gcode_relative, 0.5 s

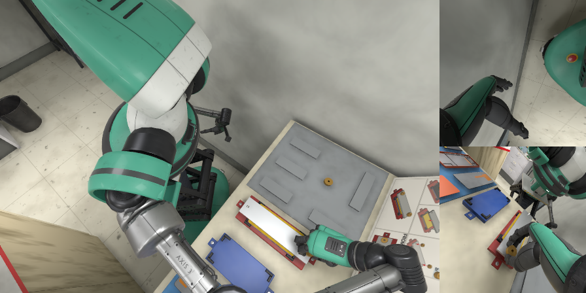R 489 -268 921, -1 0 -100, -92 38 1, 18, tips 15 29 124, 24 60 125, 7 65 125, -10 43 56, -22 42 51. L 96 308 605, -80 -2 -60, -51 -51 69, 96, tips 15 12 123, 21 -106 124, 4 -106 125, -13 -107 122, -28 -104 102. Base. Camera 275 -340 1574, -10 50 -86, 99 13 -4

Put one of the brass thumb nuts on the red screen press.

T1 G91 G1 X-0.2 Y1.9 Z-1.6 A0.0 B0.0 C-4.0 S3.1
T1 M100 (thumb) 0.5 -0.9 0.7
T1 M100 (index) -0.2 1.7 0.6
